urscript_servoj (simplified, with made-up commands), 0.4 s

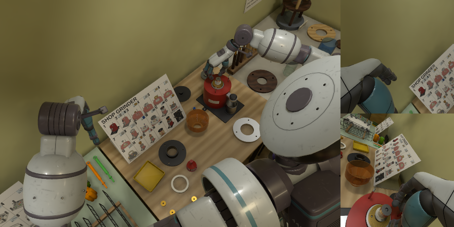R joints 83 52 -55 103 94 -68 -35, 696 -174 202, 1 4 -100, 25 97 4, 29, tips 22 33 153, 34 83 155, 9 82 154. L joints 33 83 33 124 86 -95 30, 516 479 510, 0 0 -100, -100 0 0, 119, tips 21 14 152, 30 -130 154, 6 -130 154. Torso joints 449. Base. Camera -4 361 1208, 51 -18 -85, -45 -89 -9
right: servoj([1.4485, 0.9148, -0.9667, 1.8008, 1.6386, -1.1799, -0.6047])
right: rq_move(193)
right: set_thumb([0.022, 0.033, 0.153])
right: set_index([0.034, 0.083, 0.155])
right: set_middle([0.009, 0.082, 0.154])
left: servoj([0.5672, 1.4429, 0.5729, 2.1619, 1.4973, -1.6589, 0.5209])
left: rq_move(0)
left: set_thumb([0.021, 0.014, 0.152])
left: set_index([0.030, -0.130, 0.154])
left: set_middle([0.006, -0.130, 0.154])
set_torso([0.449])
set_base([0.000, 0.000, 0.0000])

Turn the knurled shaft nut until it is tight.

right: servoj([1.4099, 1.0108, -0.9725, 1.9745, 1.6216, -1.1273, -0.5180])
right: set_index([0.033, 0.082, 0.155])
left: servoj([0.5688, 1.4387, 0.5770, 2.1630, 1.4976, -1.6637, 0.5202])
set_base([0.000, 0.000, -0.0006])
